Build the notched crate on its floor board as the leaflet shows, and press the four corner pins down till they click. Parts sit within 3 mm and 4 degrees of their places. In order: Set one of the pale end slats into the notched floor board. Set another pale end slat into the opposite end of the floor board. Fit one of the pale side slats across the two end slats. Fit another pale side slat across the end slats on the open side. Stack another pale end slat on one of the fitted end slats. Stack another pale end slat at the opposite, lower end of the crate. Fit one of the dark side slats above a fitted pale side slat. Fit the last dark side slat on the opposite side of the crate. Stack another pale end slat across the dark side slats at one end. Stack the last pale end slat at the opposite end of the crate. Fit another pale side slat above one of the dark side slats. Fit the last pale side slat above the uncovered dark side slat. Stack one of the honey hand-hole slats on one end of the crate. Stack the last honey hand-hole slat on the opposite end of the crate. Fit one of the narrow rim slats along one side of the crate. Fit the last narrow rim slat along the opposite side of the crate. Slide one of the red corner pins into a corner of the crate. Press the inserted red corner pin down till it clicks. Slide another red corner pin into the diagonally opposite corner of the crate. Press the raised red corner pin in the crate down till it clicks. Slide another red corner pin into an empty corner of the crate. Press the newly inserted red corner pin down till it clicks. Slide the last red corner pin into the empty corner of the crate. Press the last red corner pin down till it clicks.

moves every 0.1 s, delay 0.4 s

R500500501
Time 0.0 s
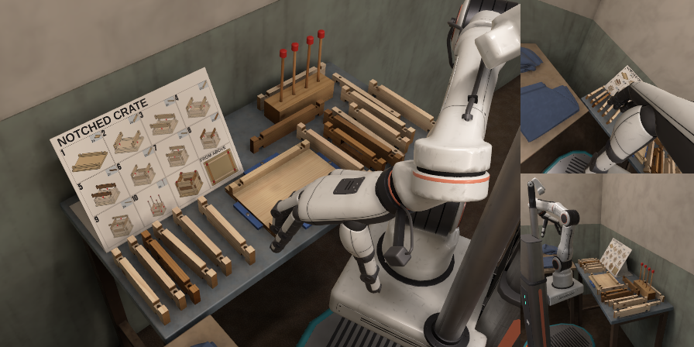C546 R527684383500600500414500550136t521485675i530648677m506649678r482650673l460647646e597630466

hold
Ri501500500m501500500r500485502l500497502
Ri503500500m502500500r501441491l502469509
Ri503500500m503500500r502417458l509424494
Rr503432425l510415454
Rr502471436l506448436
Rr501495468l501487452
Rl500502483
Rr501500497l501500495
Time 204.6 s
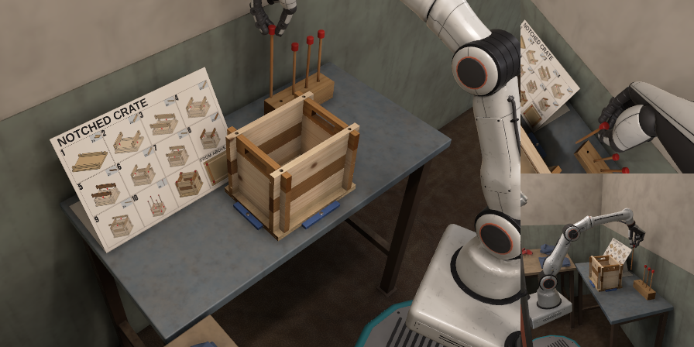C546 R507687556499600501413499550010t521550677i534582678m509581678r486560580l469559573e606651470

R481477446
R482478447
R484482453500499501500
R487487460
R492495474
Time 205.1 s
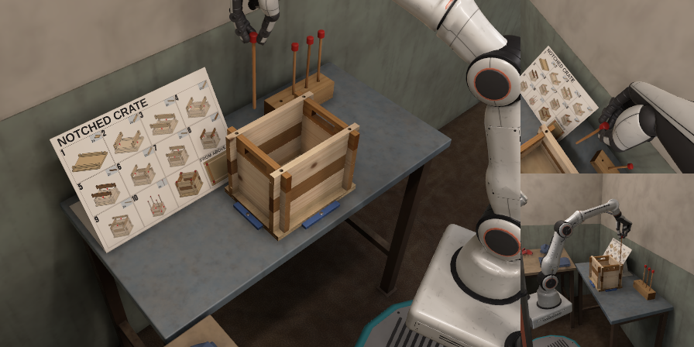C546 R496675528499600503413498550010t521550677i534582679m509581678r485561580l469559573e608647458

R496503487
R500505496
hold
hold
hold
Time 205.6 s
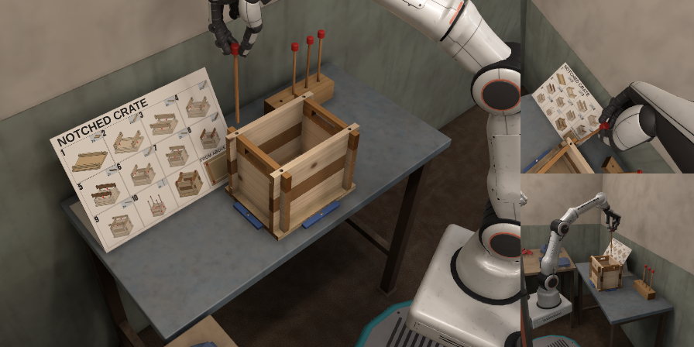C546 R488667505498600504413496550010t521550677i534582679m509581678r485561580l469559573e607646452

hold
hold
R502499501
hold
R502499501t502509497i499492497
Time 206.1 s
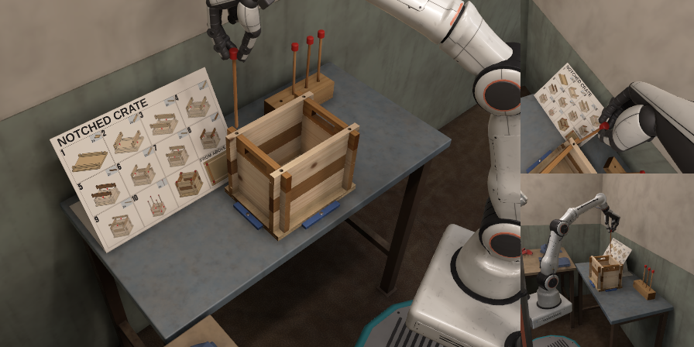C546 R487668504498600504413497549010t521550677i534582679m509581678r485561580l469559573e607646451

hold
hold
hold
R501501500
R501503501
R501504501
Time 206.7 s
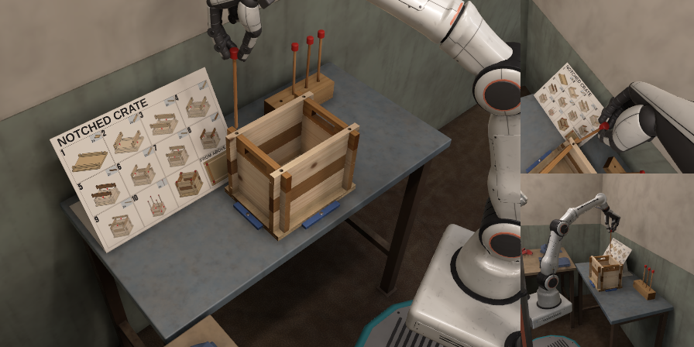C546 R487668504498600504413497549010t521550677i534582678m509580677r485561580l469559573e607646452

R501504502
R501504501
R501504501
R501504500
R502504500
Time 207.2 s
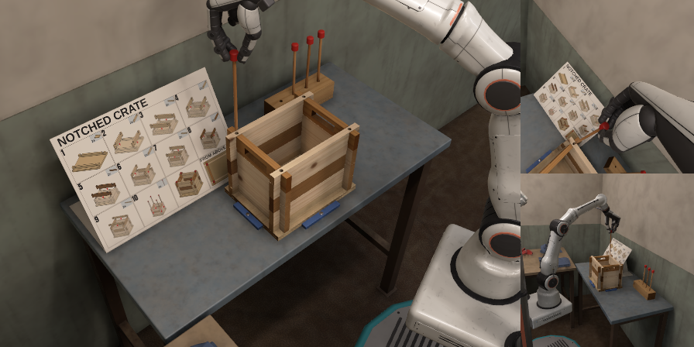C546 R487670504498600503413497549010t521550676i534581678m509580677r485561580l469559573e607646451

R501499500
hold
hold
hold
hold
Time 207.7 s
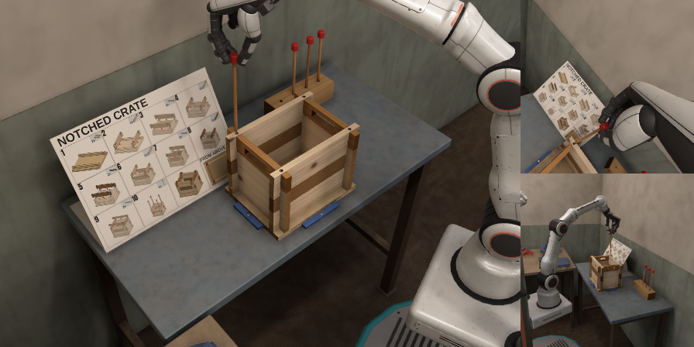C546 R487672505498600504413496549009t521550676i534581678m509580677r485561580l469559573e608646451

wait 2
R502497499
R502495500
hold
R502499502t503509498m500499500
R502502501
R501503500
R501504500t502507498i498494498
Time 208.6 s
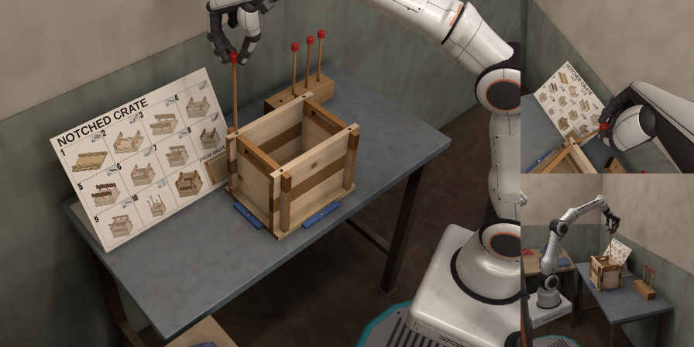C546 R487671505498600504413497549010t521550676i534581678m509580677r485561580l469559573e608646451

R501505500
R501499500
Rt502508498
hold
hold
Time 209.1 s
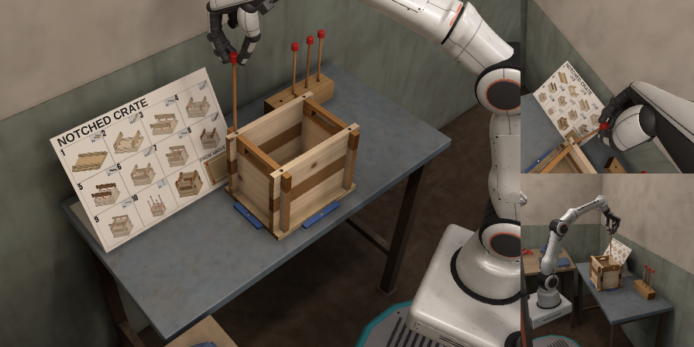C546 R487672505498600504413497549010t521550677i534582678m509581678r485561580l469559573e608646451

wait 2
R502498500t502507498m500499499
R502497500
R502496500
R502497501
R502499502
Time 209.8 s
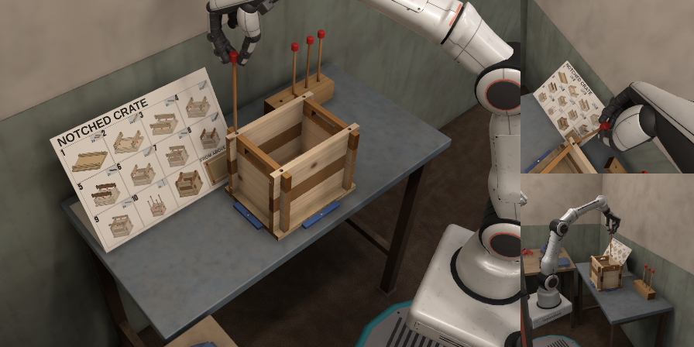C546 R487672505498600504413497549010t521550677i534582678m509581678r485561580l469559573e608646451

R501502501
R501503500
R501504500
R502504500
R502499500
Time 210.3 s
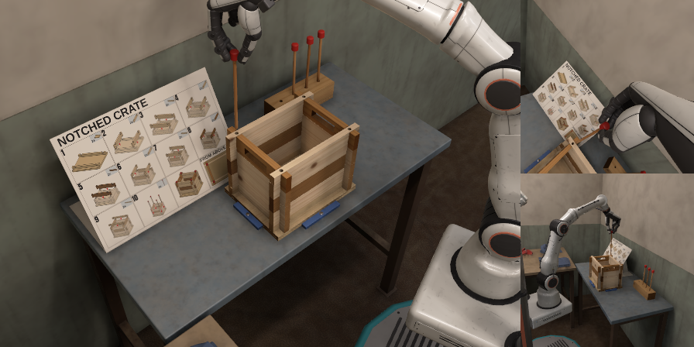C546 R487671506498600504413497549010t521550677i534582678m509581677r485561580l469559573e608646452

hold
hold
hold
Rt501507498
hold
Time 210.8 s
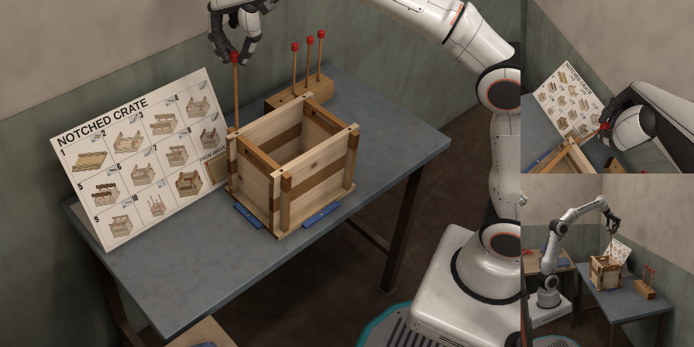C546 R487672506498600504413497549010t521550676i534582678m509581677r485561580l469559573e608646451

R501499499
R501497499
R501496500
R502496498m500499500
R502498496
R501498494
R501498494
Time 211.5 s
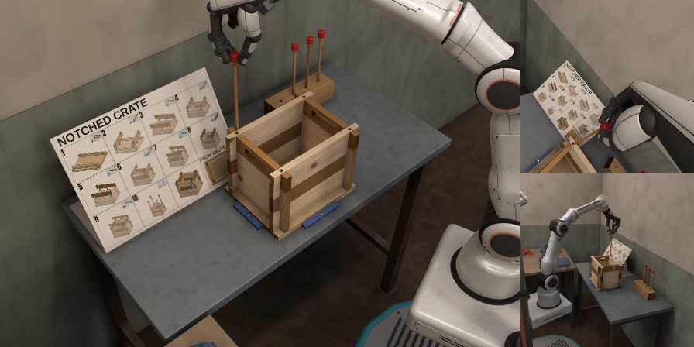C546 R487672505498600503413497549010t521550676i534582678m509581677r485561580l469559573e608646451

R502498495
R502500498
R501501499
R501503500
R501504500
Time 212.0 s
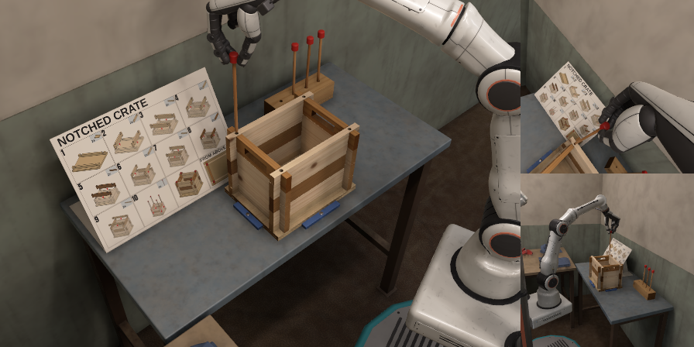C546 R487671503498600504413497549010t521550676i534582678m509581678r485561580l469559573e608646451

R502504500
R501499500
hold
hold
R502499500
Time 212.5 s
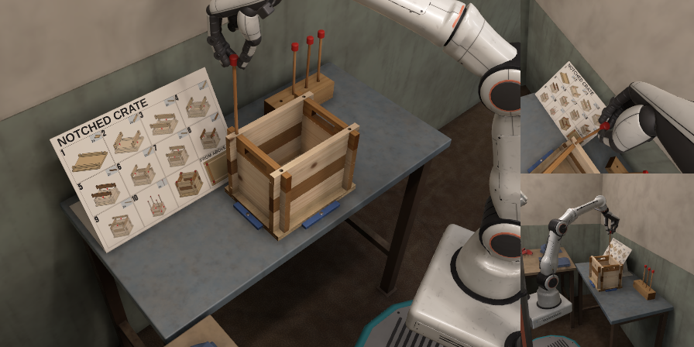C546 R487672503498600504413497549010t521550676i534582678m509581678r485561580l469559573e609645450

hold
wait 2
R502497500
R502496500
R501496501
R501497503
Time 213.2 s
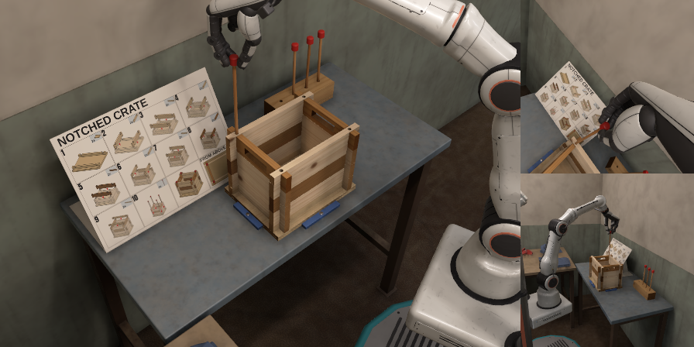C546 R487672503498600504413497549010t521550676i534582678m509581678r485561580l469559573e609645450

hold
R502500501
R501502500
R501503500
R501504500
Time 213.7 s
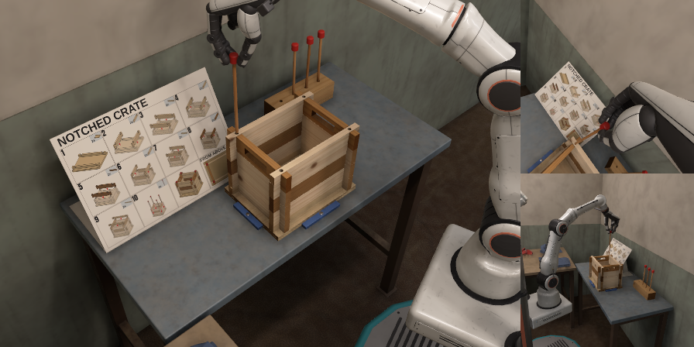C546 R487671503498600504413497549010t521550676i534582678m509581678r485561580l469559573e608646451

R502505500
R502505500
R502504500
R501505500
R501505500
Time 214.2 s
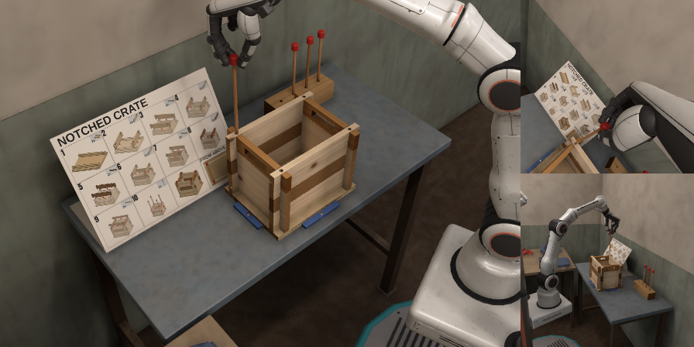C546 R487673503498600504413497549010t521550676i534582678m509581678r485561580l469559573e609645451

hold
hold
hold
hold
hold
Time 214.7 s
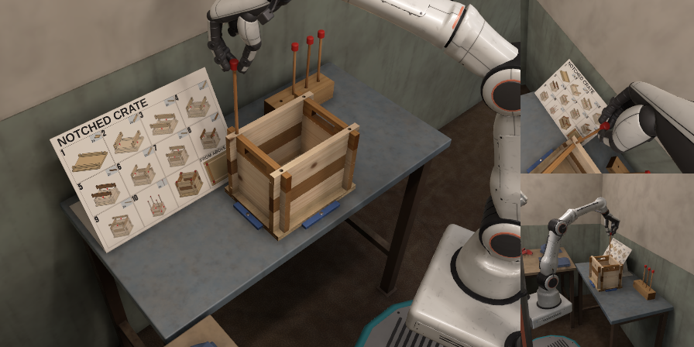C546 R487676503498600503413497549010t521550676i534582678m509581678r485561580l469559573e610645450

R501497500
R501495500
R502494500
R502493500
R502493500
R501493500
R501494500
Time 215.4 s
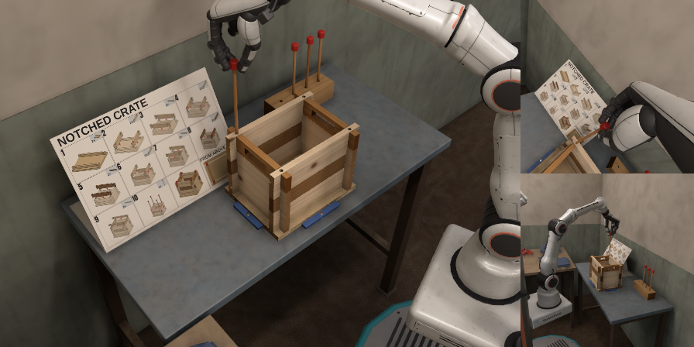C546 R487675503498600504413497549010t521550676i534582678m509581678r485561580l469559573e610645450

R501494500
R501496502
R500497504
R500498506
R501499504
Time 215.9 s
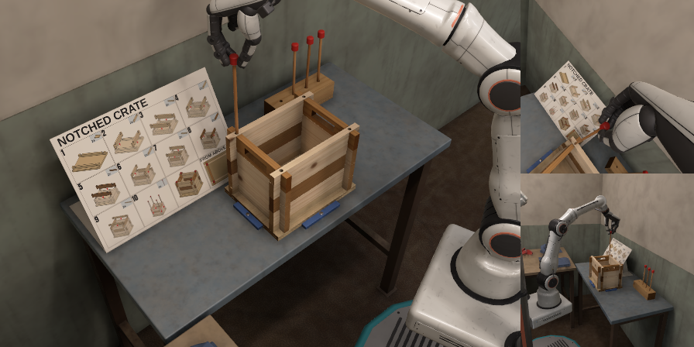C546 R487672503498600504413497549010t521550676i534582678m509581678r485561580l469559573e609646451

R501501502
R501502500
R501503500
R501504499
R502504499
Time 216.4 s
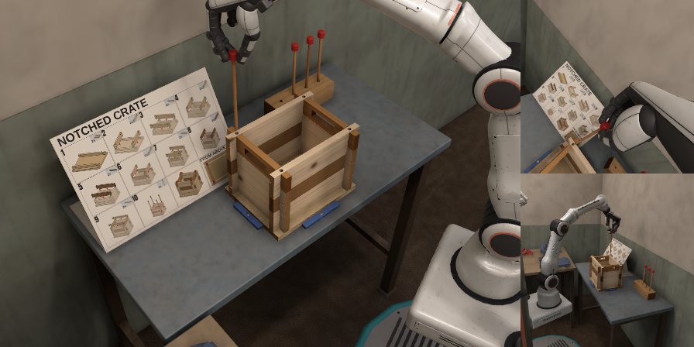C546 R487671505498600503413497549010t521550676i534582678m509581678r485561580l469559573e607646452

R501499500t501508498i499493498m500498499
hold
hold
hold
R502499500t502508498
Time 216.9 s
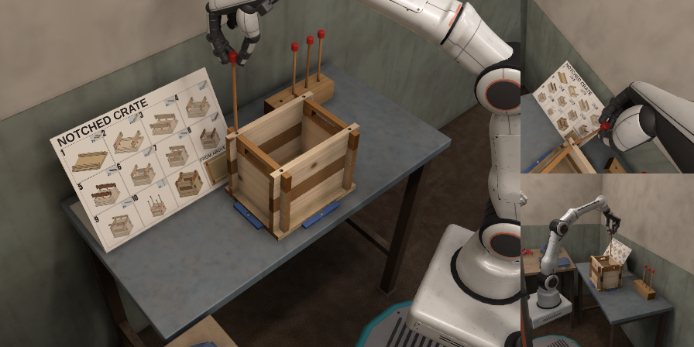C546 R487672505498600504413496549010t521550676i534582678m509581678r485561580l469559573e608646451

hold
R502498500
R502496499
R502495499
R501496497
R501498495
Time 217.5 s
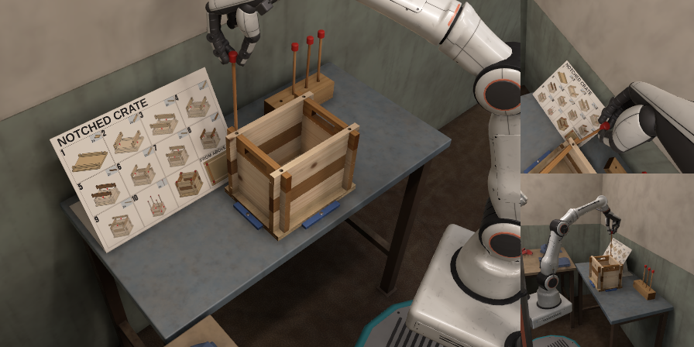C546 R487672506498600504413497549010t521550676i534581678m509581678r485561580l469559573e607646452

R502498494
R503498495
R503499497
R502501498
R501502499
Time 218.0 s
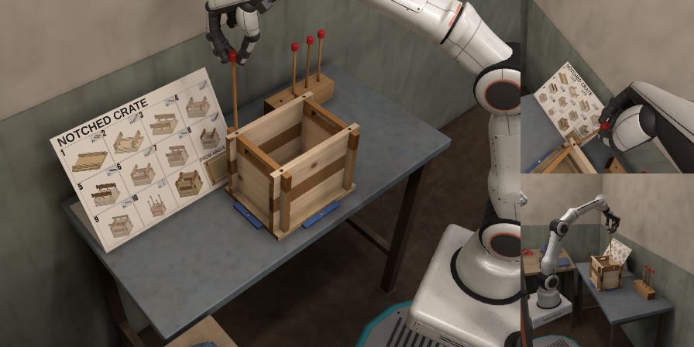C546 R487671504498600503413497549010t521550676i534581678m509581678r485561580l469559573e607646451

R501503500
R501504500
R502504500
R502504500
R501505500
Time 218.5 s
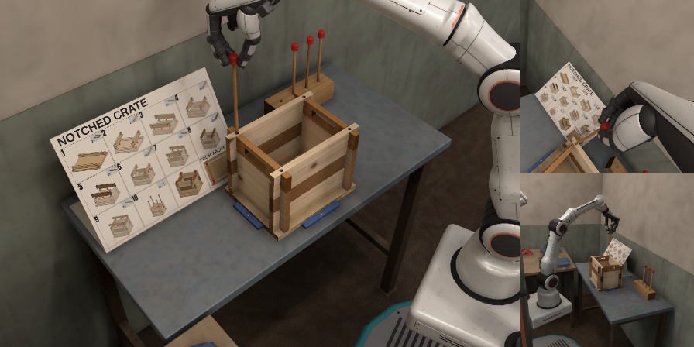C546 R487672503498600504413497549010t521550676i534581678m509581678r485561580l469559573e609646451

R501506500
R501505500
hold
hold
R502499500
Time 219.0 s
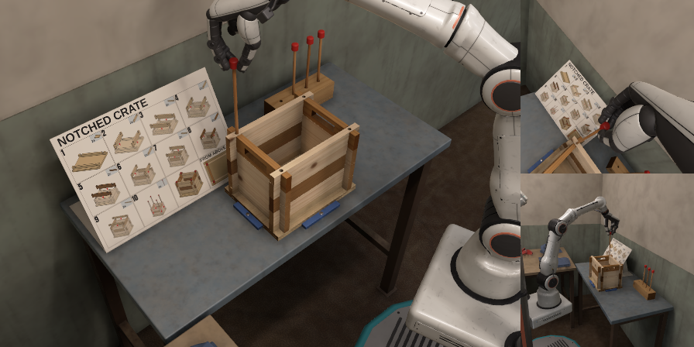C546 R487675503498600504413497549010t521550676i534581678m509581678r485561580l469559573e610645450

hold
Rt502509498
R501505501t503515496i498490497m500495498
R501512501t503517495i497489496m500494497
R501520502499500500500t503517495
R502526503498500500500t503517495i497488496
R502532504t503518495m499494498
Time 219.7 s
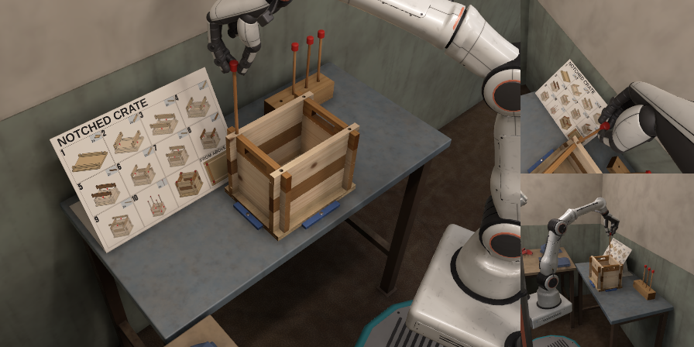C546 R487676503498600504413497549010t521550676i534581678m509581678r485561580l469559573e610645450

R501535504498501501500
R501535502t503519494i497487495m499493497
R501535501499500500500m500493497
R501532500
R501531500
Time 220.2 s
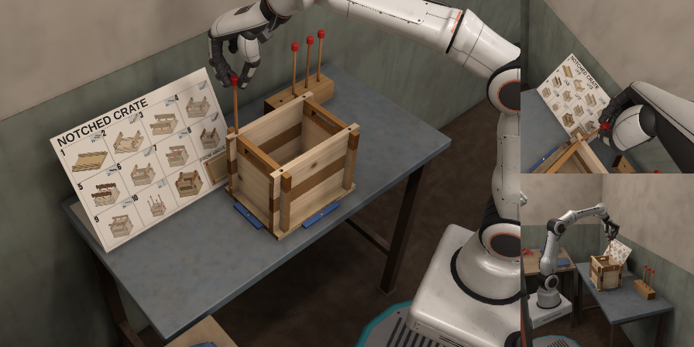C546 R487688504499600502413498549009t521551677i534581678m509581678r485561580l469559573e612644449

R502527500
R502523500
R501517500
R501512500
R501508500
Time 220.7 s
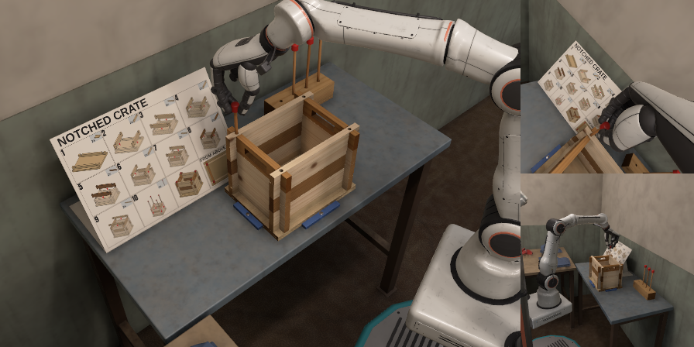C546 R487707504499600499413499550009t521551677i534581678m509580678r485561580l469559573e613644449

R501505500t503516495i498489496m500494498
Rt501507498i499495498m500498499
Rt500499500i500501500m500501500
Rt500499500
Rt500498500i500502500m500502500
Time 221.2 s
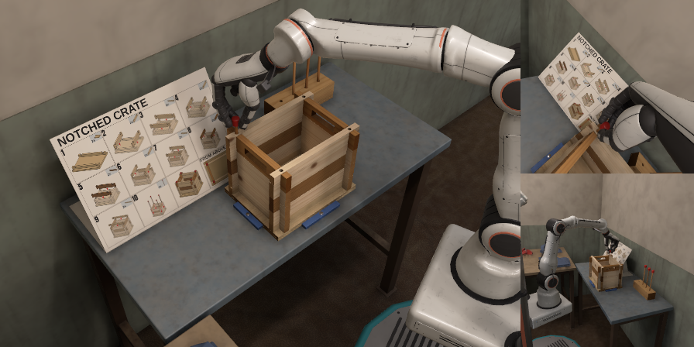C546 R487716504498600500413499550009t521551677i534581678m509580678r485561580l469559573e613644449

Rt500498500i499502500m500502500
Rt500496500i499505500m500505500r500500501l500500501
Rt500492500i500509500m500510500r500498506l500500504
Rt500494500i500507500m500508500r500498505l500499505
Rr500498509l501497507
Rt501499500l501499504
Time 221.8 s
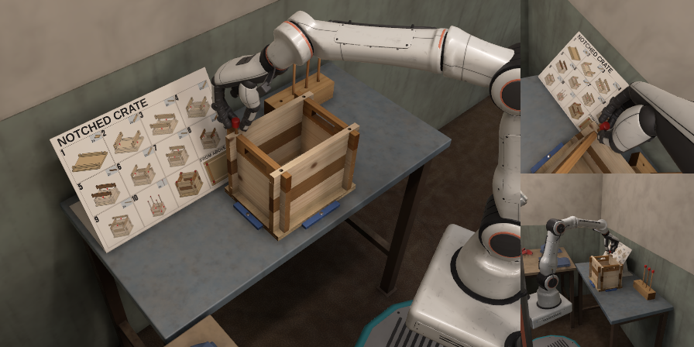C546 R487717504498600500413499550014t521548677i534584678m509582678r485561580l469559573e613644449

Rr500499507
Rr500500503l501500502
R502492499501500501500r500500502l500500502
R502484499502500502500r500500501
R500476500505500503500l500499502
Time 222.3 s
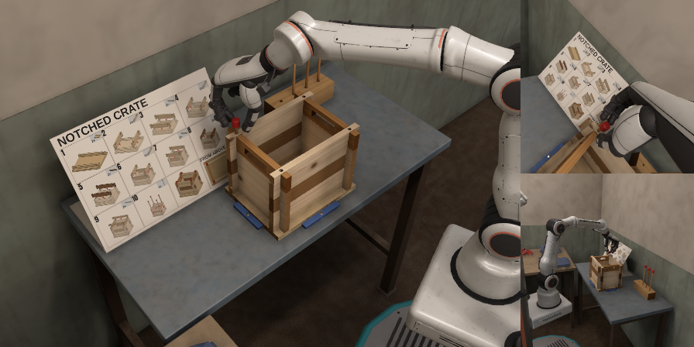C546 R487717504498600500413499550030t521541677i533592678m509592678r486558590l469557580e613644449

R496474501507500505500
R491481502509499506500l501499501
R489492504510499507500l501499501
R491501503508500506500
R495502500504500504500
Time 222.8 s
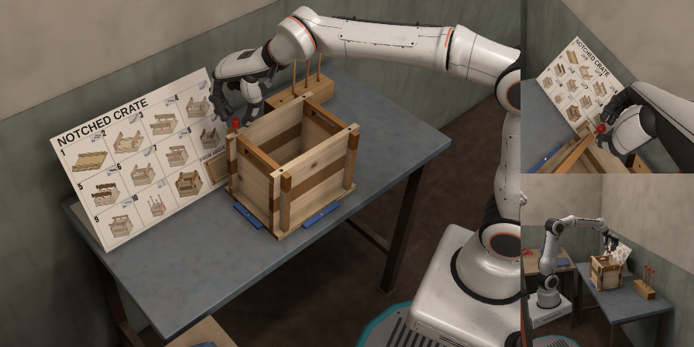C546 R487712505496600503413495550030t521541677i533592678m509592678r486557594l469557583e615644448

R499501500502500502500
hold
hold
hold
R501501500
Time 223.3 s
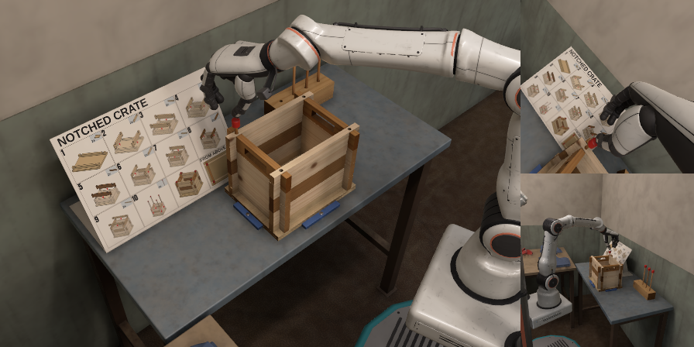C546 R481707506486598517414479547030t522541677i533592678m509592678r486557594l470555584e618643446

R501503501
R502505501
R502505501
R501504500
R501505499
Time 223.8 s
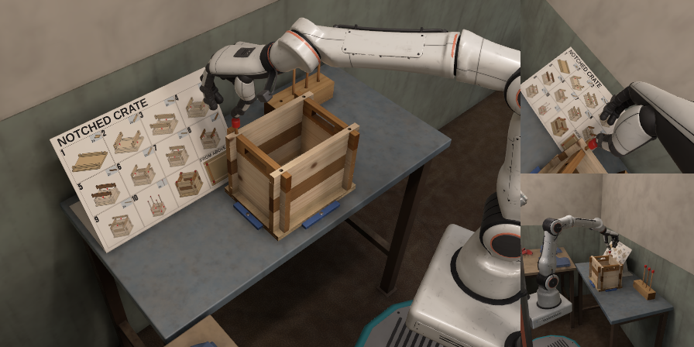C546 R481708506485597518415478547030t522541677i533592678m509592678r486557594l470555584e618643446

R501506499
R502507500
R502508500
R501510500
R501511500t500496501
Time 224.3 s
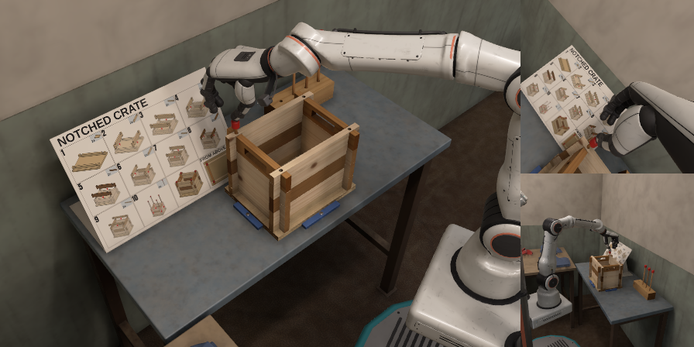C546 R481710506485597518415478547029t522542676i533592678m509592678r486557594l470555584e618643446

R501511501t500495501
R501509501t500494501
R501509500t500494501
R501511500t500493501
R501512501
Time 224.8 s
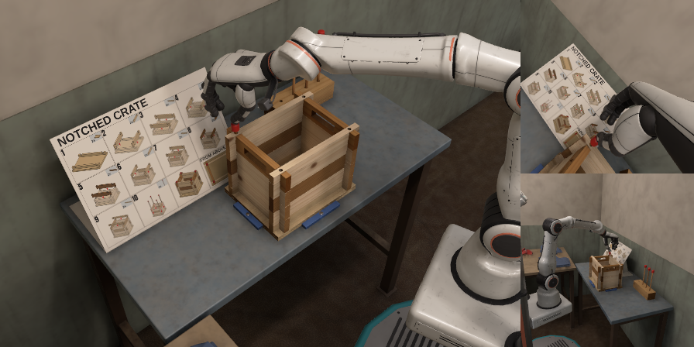C546 R481713506485597518415479547027t521544676i533592678m509592678r486557594l470555584e618643446

R501514501t500492502
R501515501t500491503
R501512501t500490503
R501515501
R501518501t501489503
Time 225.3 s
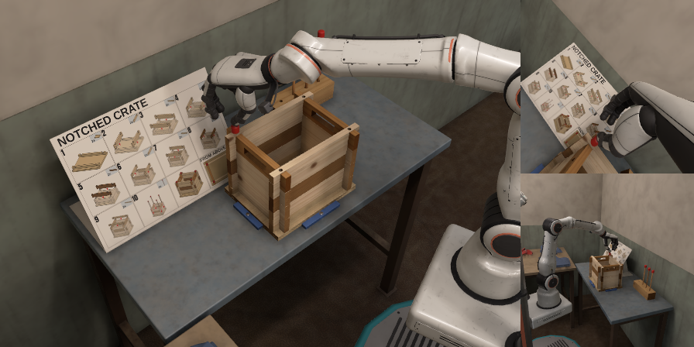C546 R481715506485597518415478547027t521544675i533592678m509592678r486557594l470555584e617643446

R501520501t501487503
R500500501
Rt501484503
Rt501488502
R501501501t500503499
Rt500505499
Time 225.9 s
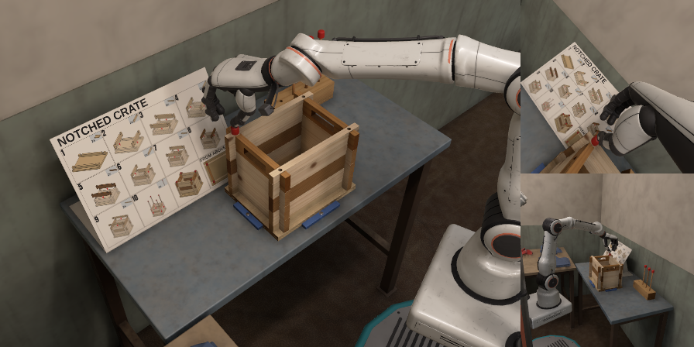C546 R482715506485597518415478547025t521546676i533592678m509592678r486557594l470555584e617643446

Rt500506499
Rt500505499
Rt500505499
R501498501t500505499
R501488501t500506499
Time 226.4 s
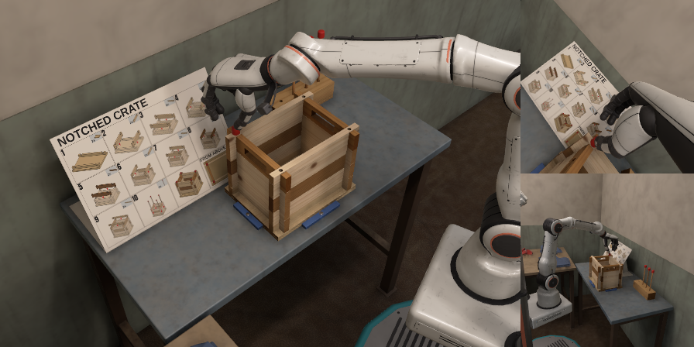C546 R481715506486597518415479547036t521535678i533592678m509592678r486557594l470555584e617643446

R502477502
R508475513499500500500t500501500
R515480528498500499500t500499500
R522489541497500498500t500498500
R526495549497500497500t500502500i500497500m500498500
R527498552497500497500t500504499i500497499m500498499
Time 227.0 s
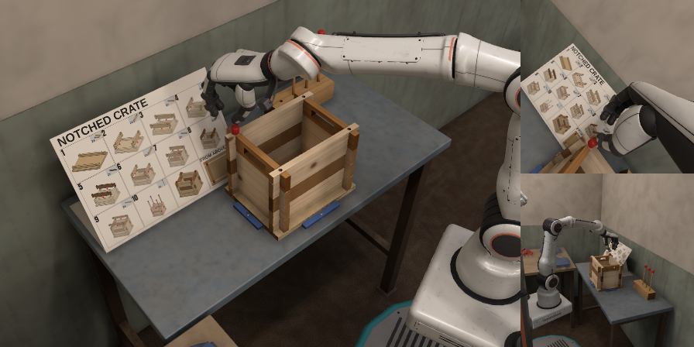C546 R482711507485597518415479547028t521543677i533592678m509592678r486557594l470555584e618643446

R527500552497500497500t500501500m500498500
R528500552497500498500t500504499i500497499m500498499
R528501551497500498500t501510498i500494499m500495499r500500496l501501497
R528501552497501497500t500501500i500501500m500499500r500499500l501500500
R527502552498501497500t500496501i500503501m500501501r500500501
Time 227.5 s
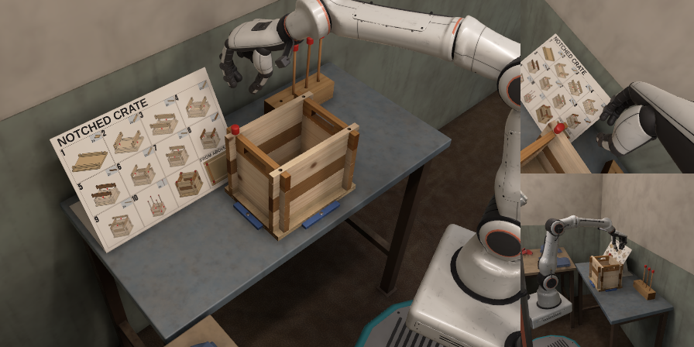C546 R493706528489599512414485548025t521544676i533590678m509591678r486557594l470555584e617644451

R527502551498500497500
R527502551497500497500l500500501
R527503552497500497500
R527504551498501497500
R525504545498501498500
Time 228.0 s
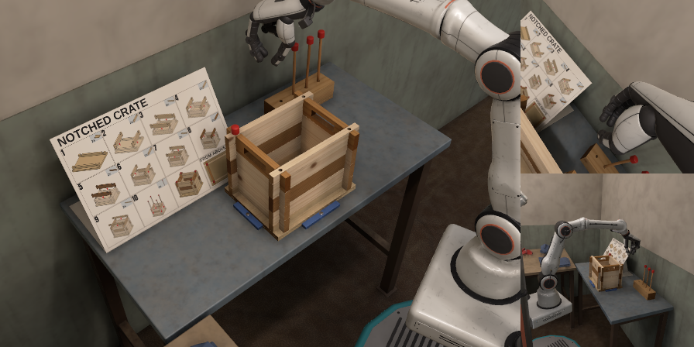C546 R507706556494600506413492549020t522547676i533588678m509588677r486557593l470555584e612647463

R520504536498500498500
R512508522
R505512509
R501508501
R501502499
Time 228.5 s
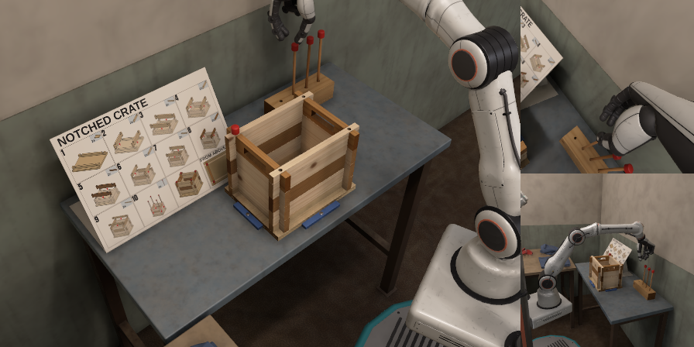C546 R521709583499600500413499549024t522544676i533590678m509589678r486557594l470555585e607657483

hold
hold
hold
hold
R500499498
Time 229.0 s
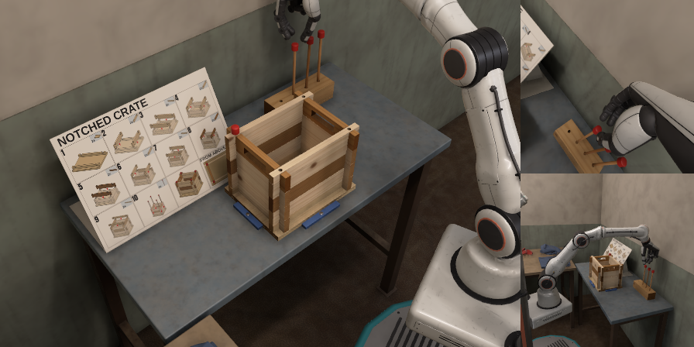C546 R525713590500600499413501549024t522544676i533590678m509589678r486557594l470555585e606661488

R500499497
hold
hold
R500499499
hold
R500503499
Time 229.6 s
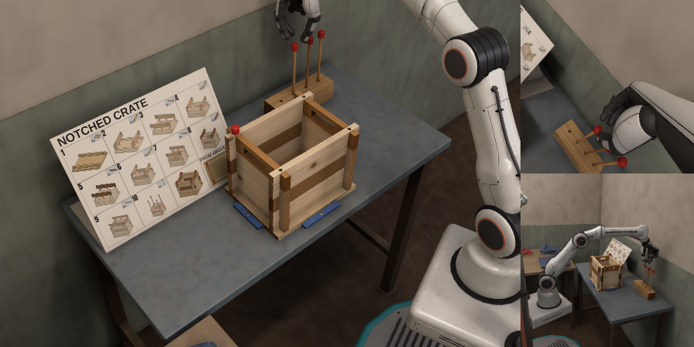C546 R525713589500600499413500549024t522544676i533590678m509589678r486557594l470555585e606660488

R501512498499501500500
R501519498
R501518499
R501511499t500504500i500495500m500495500
R501505499
Rt500504500i500494500m500495500
Rt500504500i500494500m500495500
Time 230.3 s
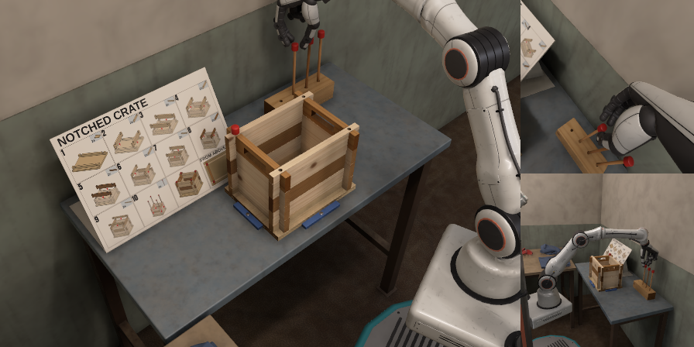C546 R525719589500600498413501550024t522544676i533590678m509589678r486557594l470555585e606660488

R500499499i500494500m500495500
Rt500499500i500499500m500495500
Rt500503499i500498499m500499499r500500499
Rt500508497i499497498m500499498r500500497l500501497
Rt500509498r500500496l501501496
